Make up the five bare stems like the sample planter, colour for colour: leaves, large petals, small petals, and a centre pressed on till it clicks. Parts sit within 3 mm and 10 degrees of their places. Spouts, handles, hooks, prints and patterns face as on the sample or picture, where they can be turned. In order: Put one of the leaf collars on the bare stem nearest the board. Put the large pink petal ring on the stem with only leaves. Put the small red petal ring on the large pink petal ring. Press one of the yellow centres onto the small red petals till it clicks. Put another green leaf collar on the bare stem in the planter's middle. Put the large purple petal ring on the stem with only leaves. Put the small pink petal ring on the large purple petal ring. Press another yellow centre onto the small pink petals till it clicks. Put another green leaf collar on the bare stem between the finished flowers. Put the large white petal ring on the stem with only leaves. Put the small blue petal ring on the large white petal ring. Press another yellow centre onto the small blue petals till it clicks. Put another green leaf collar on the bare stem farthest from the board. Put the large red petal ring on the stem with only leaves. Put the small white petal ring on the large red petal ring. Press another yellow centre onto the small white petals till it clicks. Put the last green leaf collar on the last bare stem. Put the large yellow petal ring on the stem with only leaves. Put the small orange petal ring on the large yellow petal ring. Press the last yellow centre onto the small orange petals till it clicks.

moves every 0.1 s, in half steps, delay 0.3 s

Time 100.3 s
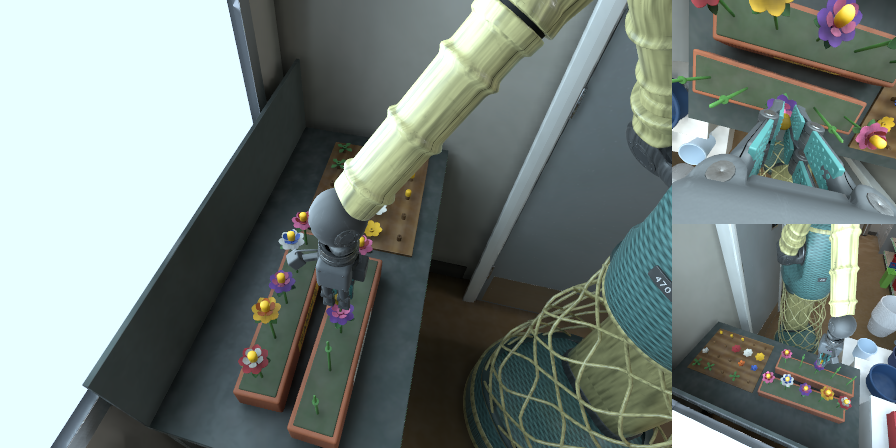C551 R498672344500600500527500596012e575523367

R506510494
R504512495
R503514497
R503516499
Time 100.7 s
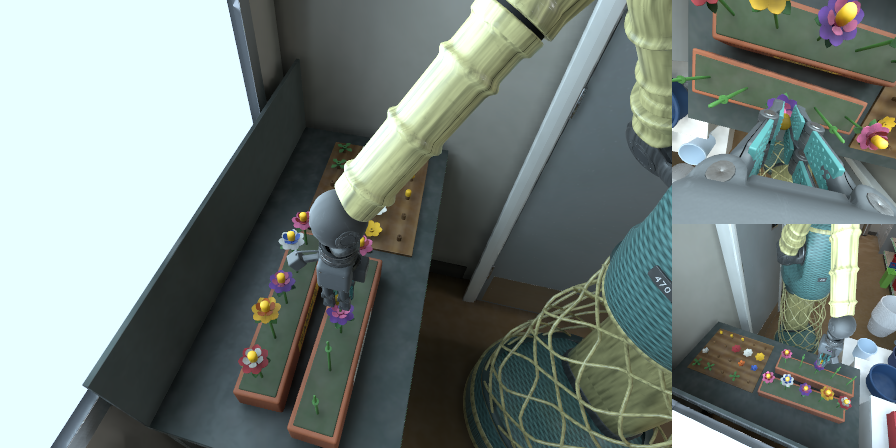C551 R499672344500600500527500596012e574523367

R503518499
R502520501
R500522500
R500520500
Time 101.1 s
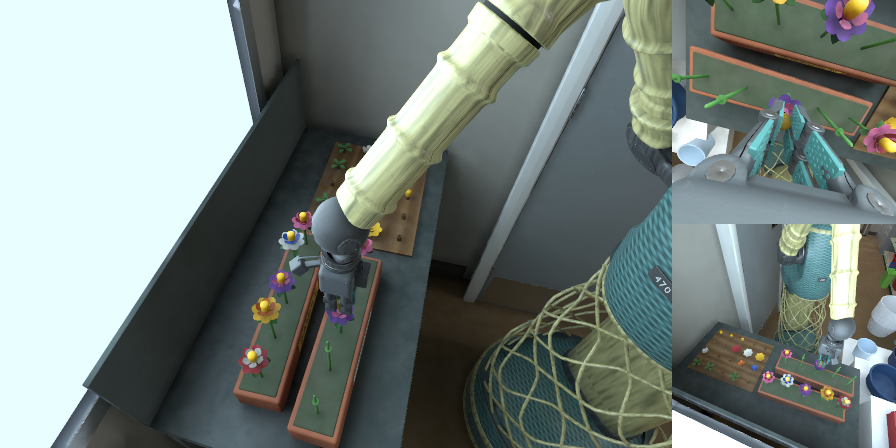C551 R499676343500600500527500596012e573525366

R500518500
R500520500
R500524500
R500526500
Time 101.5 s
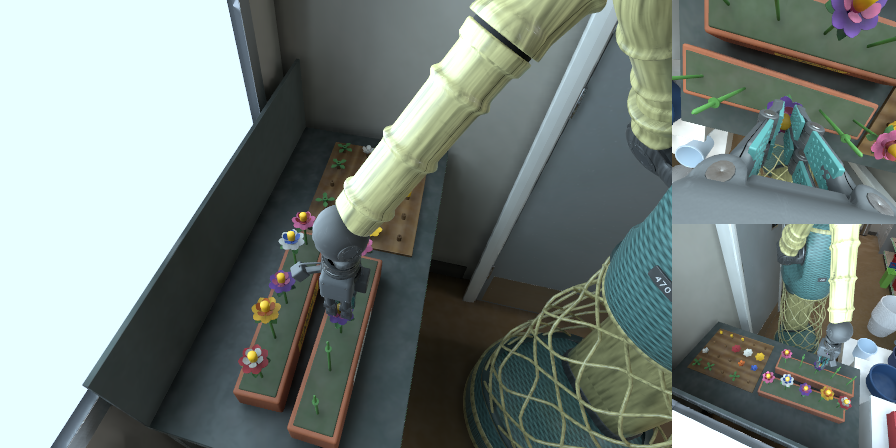C551 R499680343500600500527500596012e571527365

R500528500
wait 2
R500516500
R500506500
R500502500
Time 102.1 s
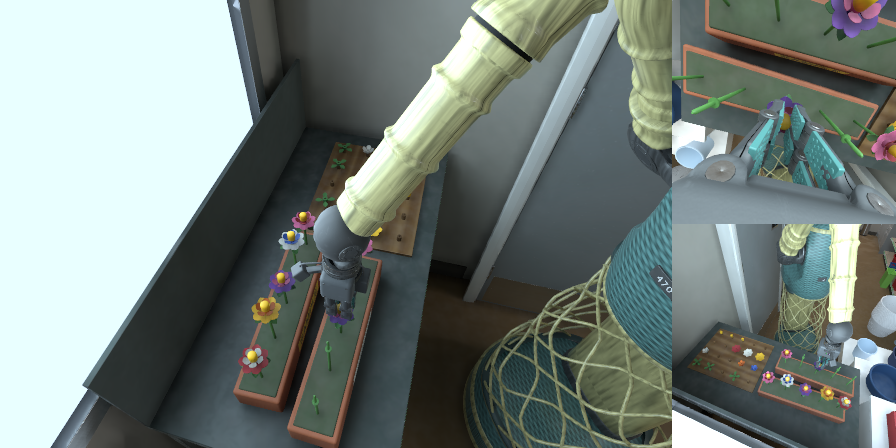C551 R499680343499600500527500596012e571527365

R500498500
hold
hold
R500498500500500500515
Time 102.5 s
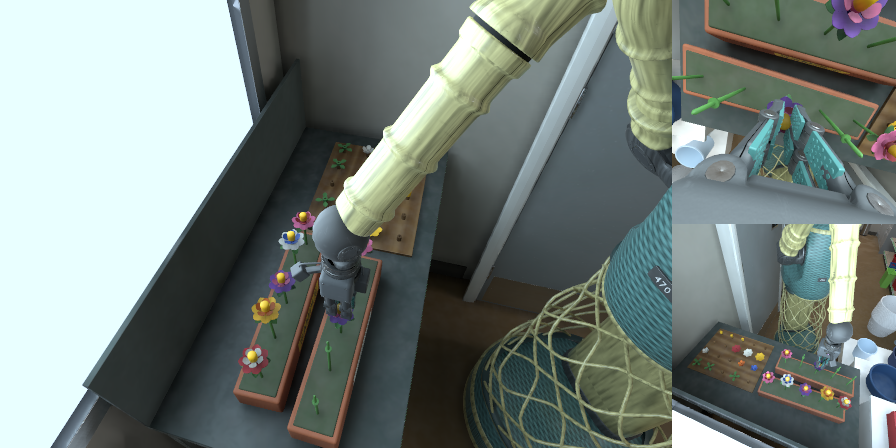C551 R499680343500600500527500596012e571527365

hold
hold
R503498499
hold
hold
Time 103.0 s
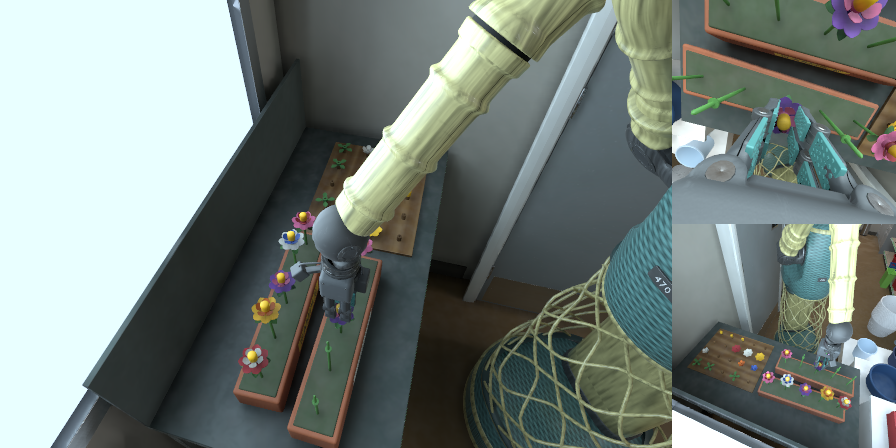C551 R499679343500600500527500596027e571527366

R500500500
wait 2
R500486500
R501470504
R498452518500502500500
